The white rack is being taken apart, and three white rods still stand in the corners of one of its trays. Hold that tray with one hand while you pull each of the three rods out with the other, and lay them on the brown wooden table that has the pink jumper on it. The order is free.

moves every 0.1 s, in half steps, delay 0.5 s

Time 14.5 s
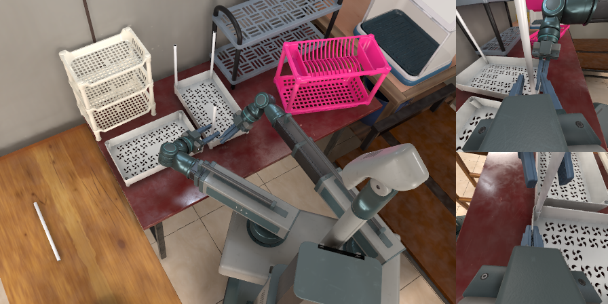C559 R518860479438571468450495586002e572815478 L511837479565534568573500431031e493815423

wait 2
L502492498502500498500
L502486498504500496500
L502478498508500494500
L502470498510500490500
L502462498512500488500
L500460498512500488500
L502462500512500488500
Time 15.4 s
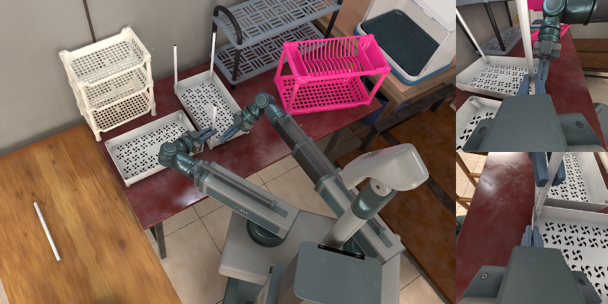C559 R518860479438571468450495586002e572815478 L511837479565534568573500431010e493815423

L502464500512500488500
L502464498512500490500
L502468498510500492500
L502478498506500494500
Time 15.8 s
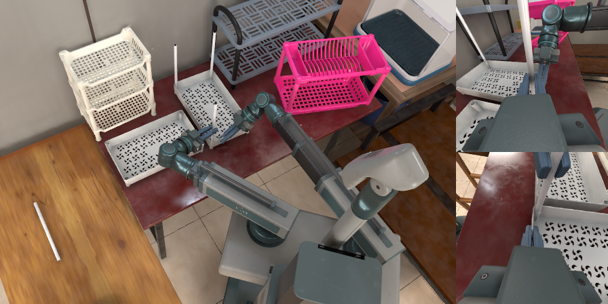C559 R518860479438572468450495586002e571815478 L511832479566526570573500431010e492815422

hold
hold
hold
hold
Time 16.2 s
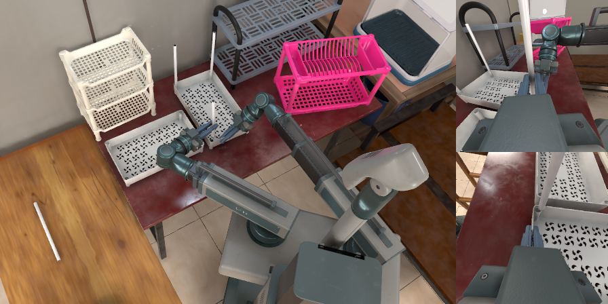C559 R518860479438571468450495586002e572815478 L511825479568515572573500431010e491815422

L478502492504492508500
R502500500 L454506484510484516500
L436508476512478522500
L428508472512474526500
L424508470512472526500
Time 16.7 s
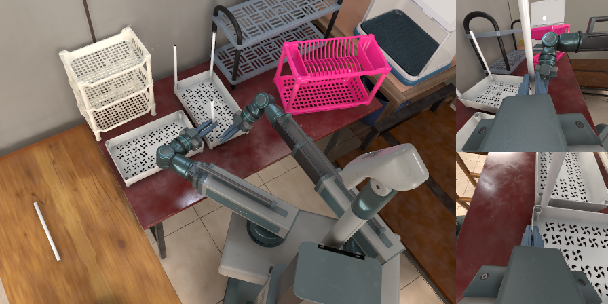C559 R518860479438571468450495586002e572815478 L511824479568512572573500431010e491815421

R502496494 L424506468510474528500
R512498476 L422506468508474528500
R524498458 L422504466508472528500
R532496446 L422504464506472528500
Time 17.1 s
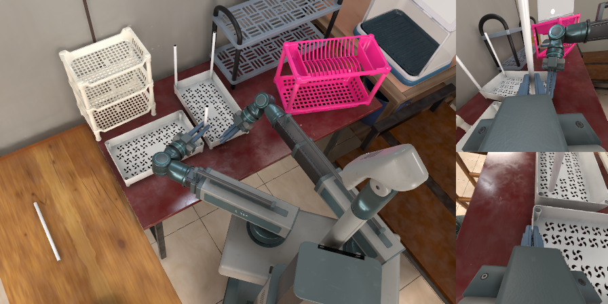C559 R518861479438571468450494586002e572816478 L499826475555515582581515443010e488816413

R532496444 L422504462504472528500
R532498444 L422504462502472528500
R532498446 L422506458500472528500
R532498446 L422508456498472526500
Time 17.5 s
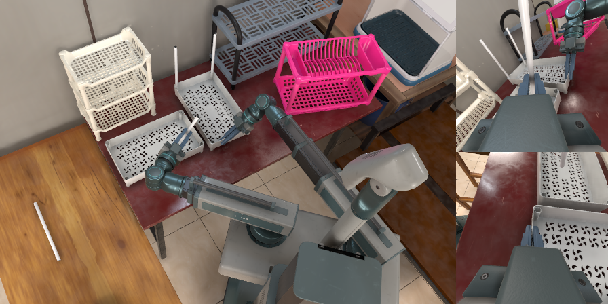C559 R520861475438572468450495586003e574816474 L482827468535518592585535461010e485816403

R530496444 L424508454496470526500
R532496444 L424512450492470526500
R532498446500498498500 L426514448490470524500
R532498446 L426518446486470522500
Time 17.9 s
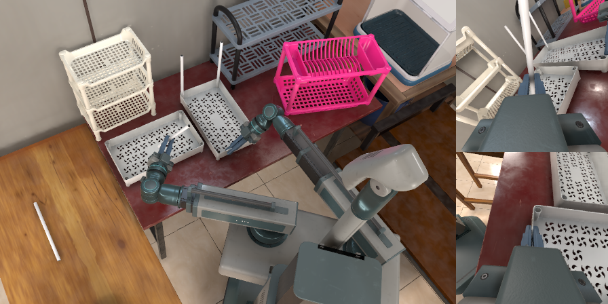C559 R527861464438572469450495587003e581816463 L466829459512521597582553479010e484816395

R530498446 L428522442484470520500
R528498450 L432528440480470518500
R524498458 L436532438478470514500
R516498476 L440534438476472510500
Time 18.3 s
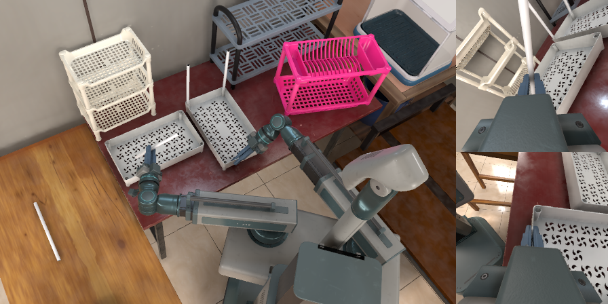C559 R534861453438571468450495586003e587816452 L449832449487526596574567492010e483816388

L444536436474472508500
L448538436472472506500
L452538434470472506500
L454538432470472504500
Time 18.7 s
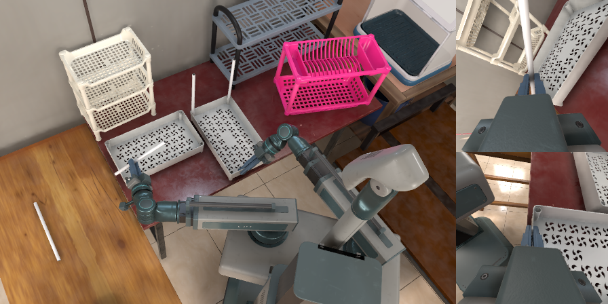C559 R539861443438572468449495586003e593816442 L435838436464535586566575497010e483816383

L458538432470474500500
L460538430470474498500
L462536430468474498500
L466532430468474498500
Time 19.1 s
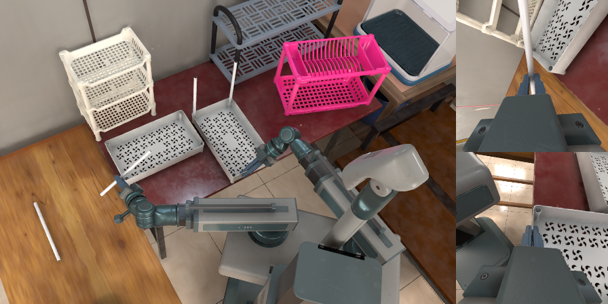C559 R540861442438572468449495586002e593816441 L425845424448547572563577496010e483816381

L468530430468476496500
L472528430468476494500
L474528432468478492500
L478526434468478490500
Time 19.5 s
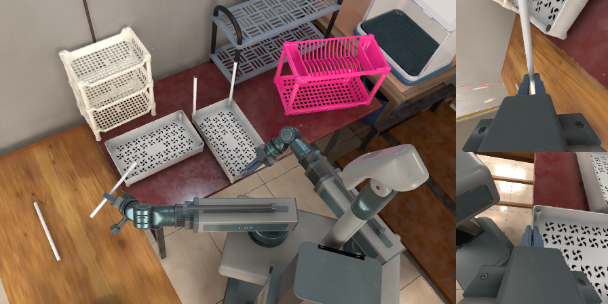C559 R540861442438572468449495586002e593816441 L415854408436561546565575490010e480816380

L480524436468478486500
L484520438470480486500
L488518440470482484500
L492520450472486478500
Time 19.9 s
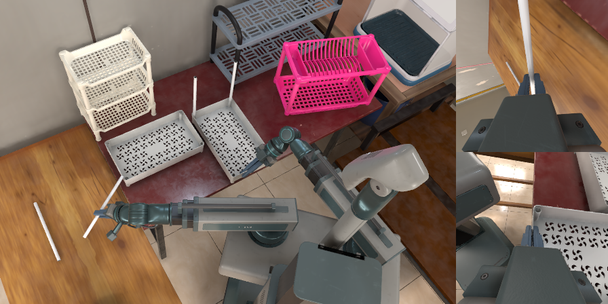C559 R540861442438572468449495586002e593816441 L408861394433572520570570485010e476816382

L494524462476488472500
L498526480482494468500
L502526494490498466500
L506524500492500466500
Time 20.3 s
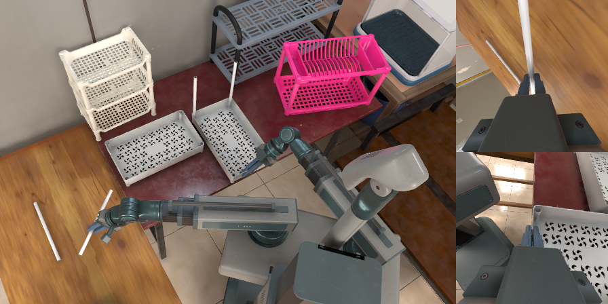C559 R540861442438572468449495586002e593816441 L404866381440580494579558482010e468816384

L504518500494500468500
L504510500494500474500
R502498498500500500528 L504506500496500480512
hold
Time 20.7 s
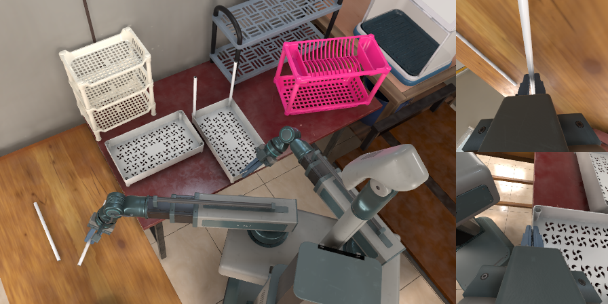C559 R540861442438572468449495586002e593816441 L404872376459589480591537479010e455816387

L502498500500500496500
hold
L500496500
hold
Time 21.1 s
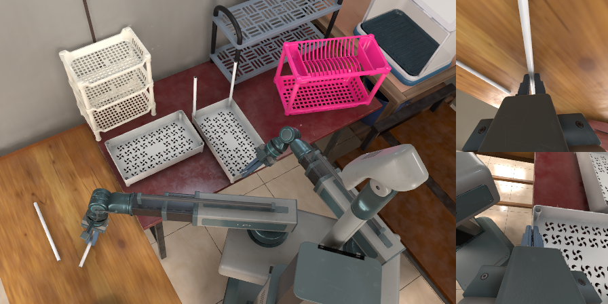C559 R540861442438572468449495586002e593816441 L404875376477594476596518478010e444816389

hold
hold
hold
hold
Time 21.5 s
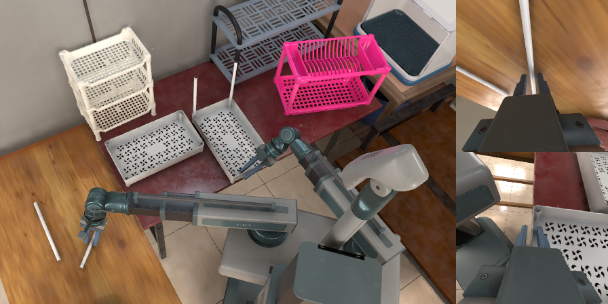C559 R540861441438572468449495586030e593816441 L404875376479595476596516478022e443816389

R502498502
hold
hold
hold
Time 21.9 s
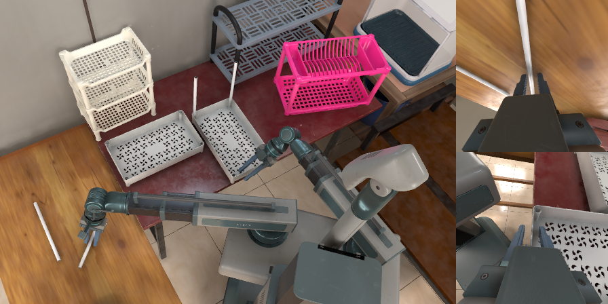C559 R540861441438572468449495586030e593816441 L404875376479595476596516478022e443816389

R506482502494500508500 L500492500502500512500
R512464504490500518500 L500486500506500524500
R518454508488500524500 L502478500508500532500
R520450506488498524500 L500472500508502536500
R518448508486498524500 L498466504510502538500
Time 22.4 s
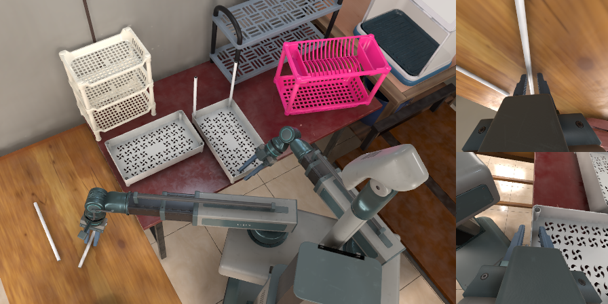C559 R540861442438572468449495586030e593816441 L404875376479595476596516478022e443816389

R518448510486500524500 L500464510514502536500
R512458522490510518500 L502470526522506530500
R504470534492520512500 L504474544528510522500
R496480542494524508500 L506478556532514516500
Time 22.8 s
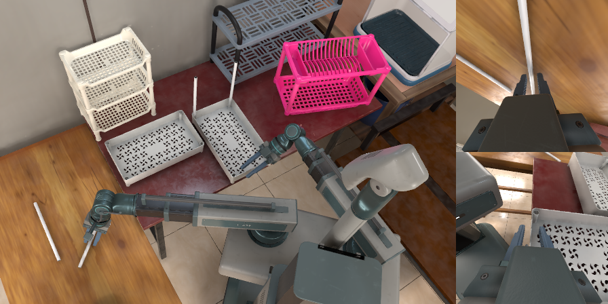C559 R542855443431563464450495586030e598816444 L404873376466592479593530479022e451816388

R496486544496526506500 L508478562534516512512
R496490544496528504500 L510476564534518510500
R496492544496528502500 L514474564534518508500
R494496544496528500500 L516472566534520506500
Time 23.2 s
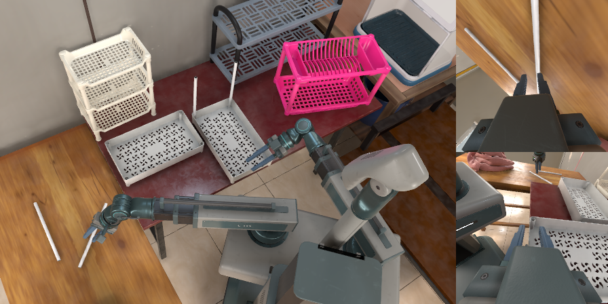C559 R545845446421547462454495589030e606816448 L404867380442581492581556482022e467816384

R494496544498528500500 L518470568536520504500
R494498544498528500500 L522468568536520500500
R496498544498528500500 L526466568534520498500
R496498544498528500500 L532464568534522498500
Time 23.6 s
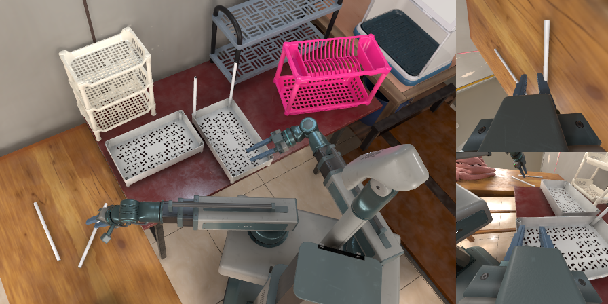C559 R544843454414543474470497595030e608816448 L405863391436576514575565487029e470816382

R498498544498528500500 L536462570532522496500
R498500544498528500500 L544462574532524494500
R498500542498528500500 L554464578530524492500
R498500542498528500500 L566466582528524488500
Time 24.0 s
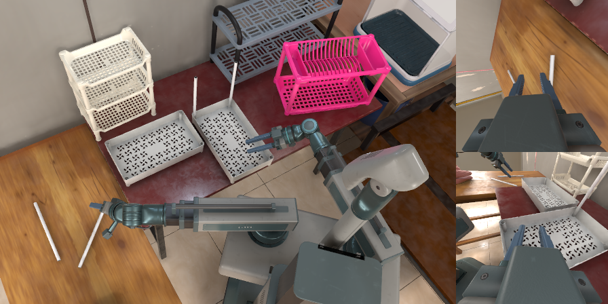C559 R542843465410543493492499600030e609816447 L409857407439566544571570495034e473816380

R500500544498528500500 L574470586526526484500
R500502544498528498500 L580476586520526482500
R500502542498528498500 L584482584516524482500
R500500542498528500500 L588486582512524482500
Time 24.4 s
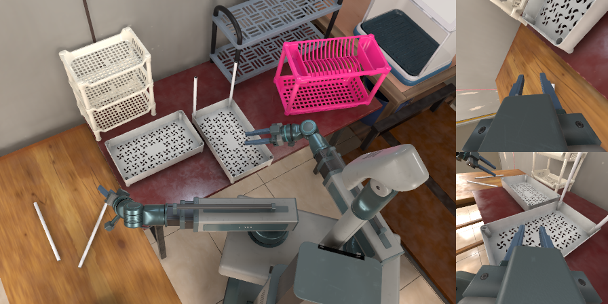C559 R541843474410543510512501599030e607816445 L417850422450555567573568499034e474816381

R500500542498528500500 L588490580508524480500
R500502542498528498500 L590494580506522478500
R502504542498528498500 L590494578504522478500
R504502542498528500500 L592494576504522480500
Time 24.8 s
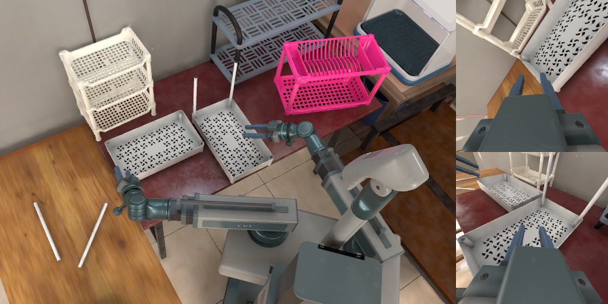C559 R540843483415544527531502595030e605816444 L432845440469547582580560496034e478816389

R504502540498528500500 L592494574502520480500
R504502540498528500500 L592494574500520478500
R504502540498528500500 L592492572500520478500
R504502538498528500500 L590490572500518480500
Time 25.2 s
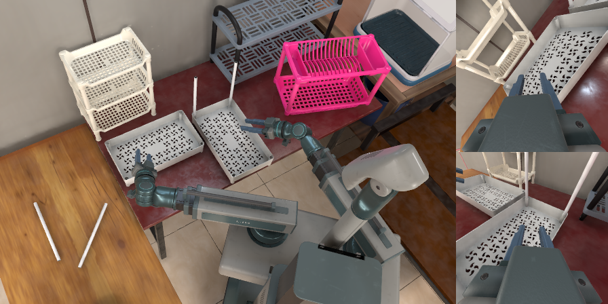C559 R540844493422546543550503587030e600816444 L450844458489545589587548486034e482816399

R504502538498528500500 L592490572500516480500
R504502536498526500500 L592488570500516480500
R506502536498526500500 L594488569500514482500
R506502530498524500500 L592486568500512482500
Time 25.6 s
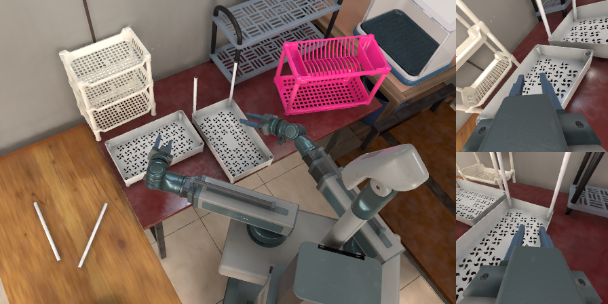C559 R540845501432547557566505575030e595816445 L469844474509544589590534473034e488816411

R504500524500518500500 L592486568500512482500
R504498514500510500500 L590484568500510482500
R502498504500504500500 L588484570500508484500
L582482570500506484500
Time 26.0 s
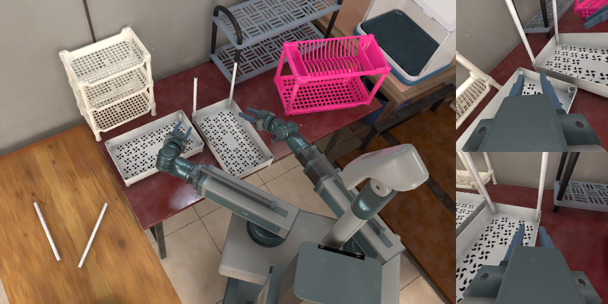C559 R540846509445548568579505561030e588816447 L488842489526542587590521463034e495816424

L574482566500506486500
L560484554500504488500
L544488540500502492500
L524492520
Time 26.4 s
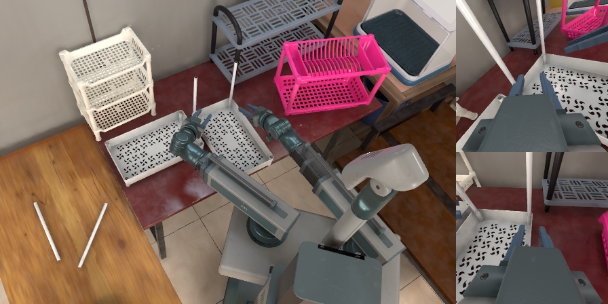C559 R541846514453549573586506551030e585816448 L507840504538539584589509456034e503816436

L508494506
hold
hold
hold
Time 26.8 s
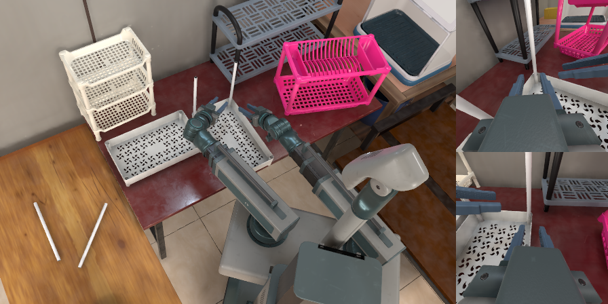C559 R541847514453549573586505551030e585816448 L521838518544535583588501453034e510816447

hold
R496512500494500496500 L502496498500500500500
R492528502486502490500 L502496500
R488536506482500488500 L510496514
R490536508482500488500 L520494530502500500500
R492536510480500490500 L526494538
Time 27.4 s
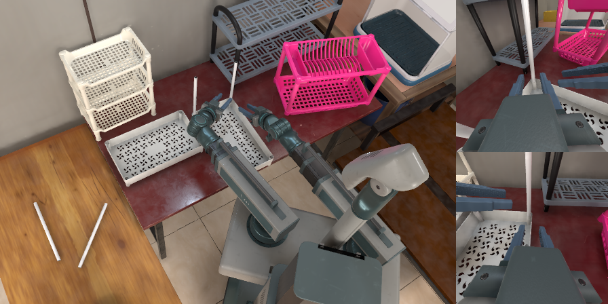C559 R541847514453549573586505551030e585816448 L522837520544534583588500453034e510816447

R494534510480498490500 L524494538
R496528510484498490500 L522496536
R496522506488500492500 L520496532
R498512502492500496500 L512496520
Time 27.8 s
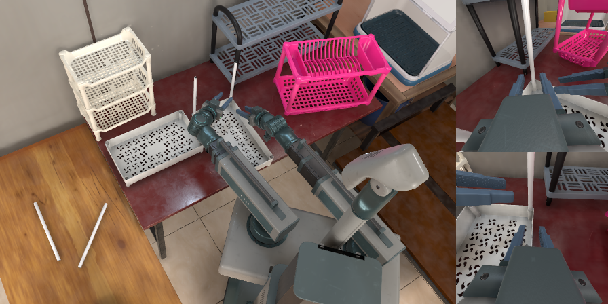C559 R538853515457560568586504550030e580816453 L524837523545534583588500453034e511816450

hold
L502496498
R500496498500500500470 L502496496500500500466
hold
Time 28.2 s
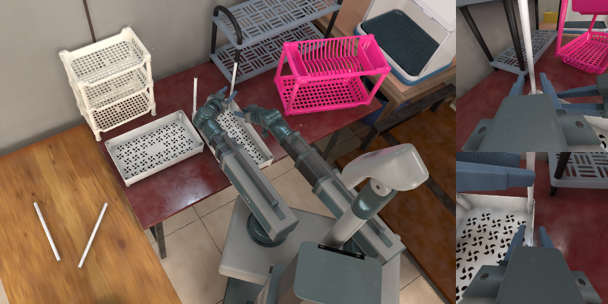C559 R537860517462570560586504550030e576816460 L528837531545533583588500453034e514816457

hold
R502496498
hold
hold
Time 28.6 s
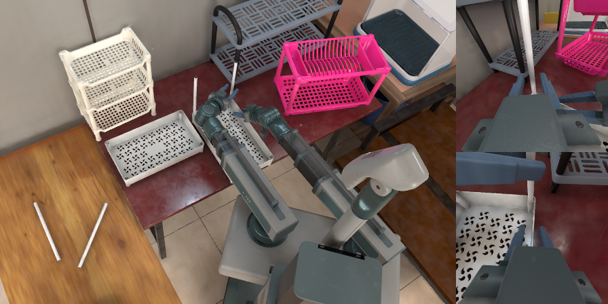C559 R537861517462572559586504550030e576816461 L529837532545533583588500453034e515816458

hold
hold
hold
hold
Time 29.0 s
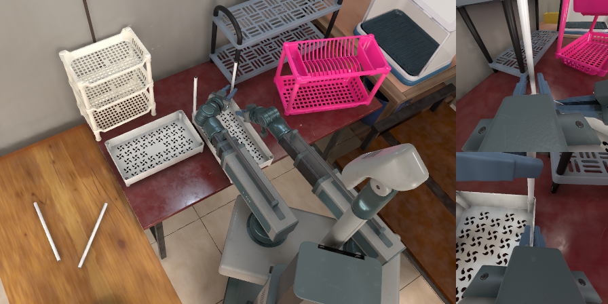C559 R537861517462572559586504551003e576816461 L529837532545533583588500453011e514816458

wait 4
L502492498502500498500
L502486498504500498500
L502478498508500496500
L502470500512500494500
L500466498512500492500
L500466498512500492500
L502464498514500492500
L502462498514500494500
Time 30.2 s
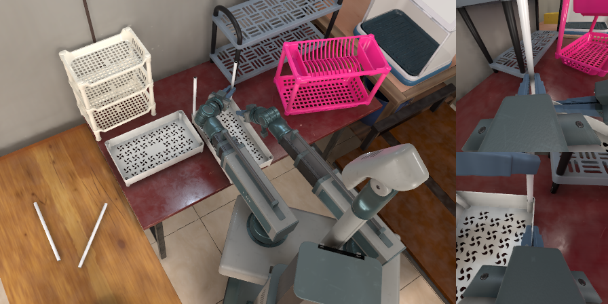C559 R537861517462572559586504551002e576816461 L529835532545531584588500453010e514816457

L502462498514500494500
L500466498512500494500
L500478498508500496500
hold
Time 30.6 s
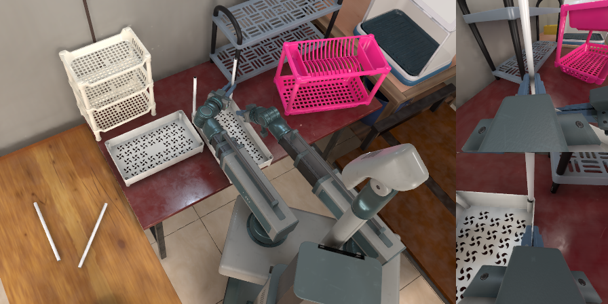C559 R537861517462572559586504551002e576816461 L529829532546521586588499453010e514816456

hold
hold
hold
L502496498
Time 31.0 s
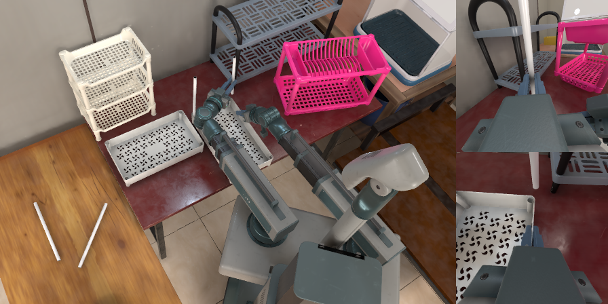C559 R537861517462572559586504551002e576816461 L529823531547512587588500453010e513816455

L504496498
L506496498
L504496498
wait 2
L492498466500500502500
L480502434500498506500
L458504414500498508500
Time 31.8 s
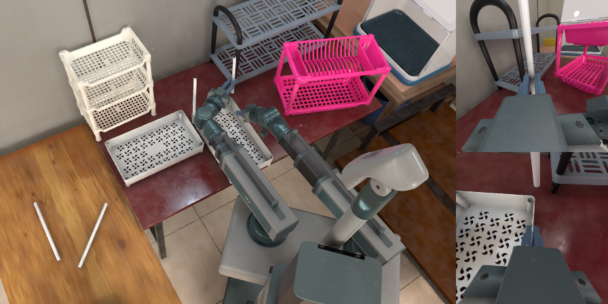C559 R537861517462572559586504551002e576816461 L529823531547512587588500453010e514816455

L438504416500498508500
L422502422500498508500
L416502426502496508500
L412502428502494508500
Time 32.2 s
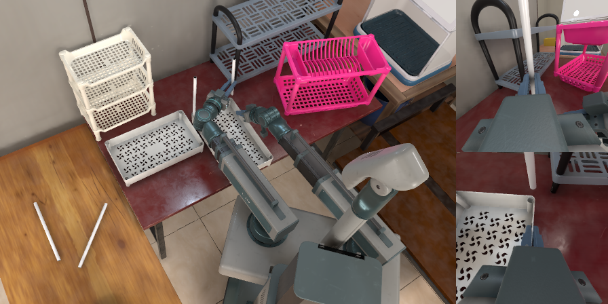C559 R537861517462572559586504551002e576816461 L527824525546512588588501453010e513816449

L412502430502490508500
L408502434502484510500
L404502435502480510500
L400500439502476512500
